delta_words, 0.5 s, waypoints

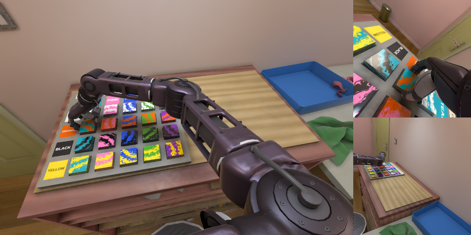R -329 456 348, 0 100 0, -98 0 -18, 46, tips 13 9 104, 20 68 105, 5 68 105, -8 36 47, -18 35 43. Base. Head -31 50. Camera 1376, 0 76 65, 100 0 0

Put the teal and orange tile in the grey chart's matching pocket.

R right 1 tipaway 0 open 13t500493500i500508500m500508500r500499501l500499501 B500500500
